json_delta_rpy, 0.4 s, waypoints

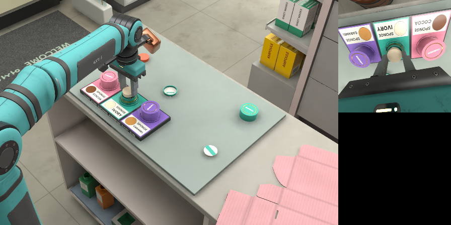R 567 132 75, 0 0 -100, 0 100 0, 38. Base. Camera -144 -603 1014, 55 44 -72, 64 -77 2

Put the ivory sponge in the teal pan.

{"arm": {"position": {"x": 1.6, "y": 0.6, "z": -8.2}, "rotation": {"roll": 0.1, "pitch": 0.0, "yaw": 0.0}, "grip": 0.32}, "base": {"forward": -0.2, "left": -0.1, "turn_left": 0.0}}
